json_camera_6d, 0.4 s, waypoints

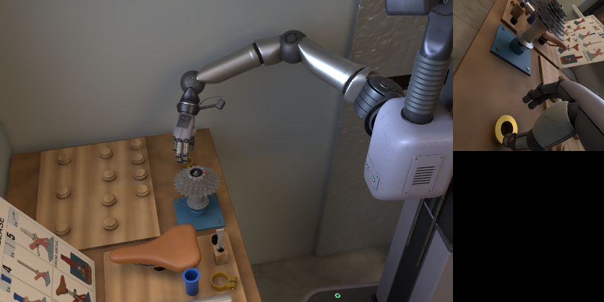R -111 8 1514, 0 79 62, -30 59 -75, 50, tips 13 8 105, 20 70 105, 5 71 105, -8 34 56. Base. Camera 1044, -1 -76 -65
{"arm": {"position": [-0.111, 0.008, 1.514], "rotation": [0.955, 0.185, -0.232, -0.297, 0.588, -0.752], "gripper": 0.050, "thumb": [0.013, 0.008, 0.105], "index": [0.020, 0.070, 0.105], "middle": [0.005, 0.071, 0.105], "ring": [-0.008, 0.034, 0.056]}, "base": [0.000, 0.000, 0.000]}

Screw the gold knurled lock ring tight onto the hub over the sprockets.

{"arm": {"position": [-0.111, 0.018, 1.524], "rotation": [0.956, 0.185, -0.229, -0.295, 0.625, -0.723], "gripper": 0.050, "thumb": [0.013, 0.008, 0.104], "index": [0.020, 0.070, 0.105], "middle": [0.005, 0.070, 0.105], "ring": [-0.008, 0.034, 0.055]}, "base": [0.000, 0.000, 0.000]}
